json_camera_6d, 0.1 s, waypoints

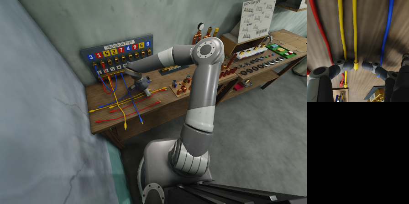R -57 -95 889, 22 35 91, -46 -79 41, 20, tips 0 -23 157, 30 123 158, 0 21 160, -30 121 161. Base. Camera 692, 0 -56 -83
{"arm": {"position": [-0.057, -0.095, 0.889], "rotation": [-0.859, 0.512, 0.015, -0.461, -0.786, 0.412], "gripper": 0.020, "thumb": [0.000, -0.023, 0.157], "index": [0.030, 0.123, 0.158], "middle": [0.000, 0.021, 0.160], "ring": [-0.030, 0.121, 0.161]}, "base": [0.000, 0.000, 0.000]}

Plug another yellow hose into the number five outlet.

{"arm": {"position": [-0.054, -0.093, 0.896], "rotation": [-0.854, 0.520, 0.009, -0.462, -0.766, 0.447], "gripper": 0.017, "thumb": [0.000, -0.019, 0.158], "index": [0.030, 0.124, 0.157], "middle": [0.000, 0.021, 0.160], "ring": [-0.030, 0.126, 0.157]}, "base": [0.000, 0.000, 0.000]}
